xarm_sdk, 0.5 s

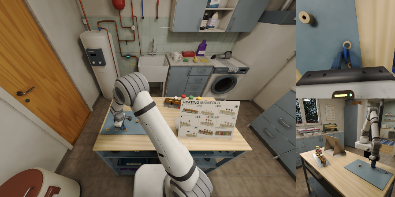R 452 362 33, 0 0 -100, -99 14 0, 24. Base. Head 0 42. Camera 7 150 753, 74 0 -67, 0 -100 0
arm.set_servo_cartesian([452.1, 361.7, 33.4, -179.8, 0.0, -98.0])
arm.set_gripper_position(183)
base.move(0.0, 0.0, 0.0)
head.move(0.0, 42.1)

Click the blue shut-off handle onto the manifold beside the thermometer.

arm.set_servo_cartesian([452.1, 361.7, 33.7, -179.8, 0.0, -98.0])
arm.set_gripper_position(0)
base.move(0.1, 0.0, 0.0)
